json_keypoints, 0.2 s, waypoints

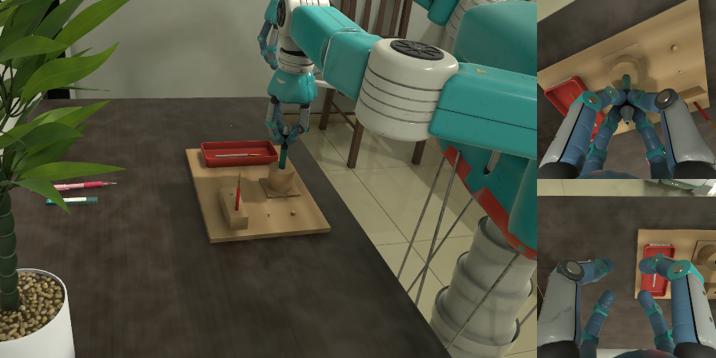R 443 -275 195, 0 -1 -100, 54 84 -1, 39, tips 0 -26 124, 26 0 123, 0 26 123, -27 0 123. L 444 -75 123, 0 0 -100, -55 84 0, 8, tips 0 11 122, 10 0 123, 0 -11 122, -11 0 122. Base. Camera 570 714 516, -11 -85 -52, -99 7 10
{"right": {"points": [444.0, -274.6, 315.1, 427.3, -300.3, 195.4, 459.5, -250.7, 194.9], "thumb": [0.0, -26.1, 123.5], "index": [26.0, 0.0, 122.9], "middle": [0.0, 26.5, 123.0], "ring": [-26.6, 0.0, 122.9]}, "left": {"points": [444.3, -75.1, 243.3, 436.6, -63.7, 123.3, 451.9, -86.9, 123.3], "thumb": [0.0, 10.6, 122.2], "index": [9.7, 0.0, 122.8], "middle": [0.0, -10.6, 122.2], "ring": [-11.4, 0.0, 122.3]}, "base": [0.0, 0.0, 0.000]}

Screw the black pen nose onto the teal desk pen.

{"right": {"points": [444.0, -274.6, 315.2, 427.3, -300.4, 195.4, 459.6, -250.5, 194.9], "index": [25.6, 0.0, 122.7], "middle": [0.0, 26.9, 123.7], "ring": [-26.7, 0.0, 122.9]}, "left": {"points": [443.9, -75.1, 242.8, 432.6, -65.4, 122.8, 454.9, -85.2, 122.8], "thumb": [0.0, 12.6, 122.2], "index": [10.7, 0.0, 122.7], "middle": [0.0, -12.6, 122.2], "ring": [-13.4, 0.0, 122.3]}, "base": [-0.2, 0.0, 0.000]}
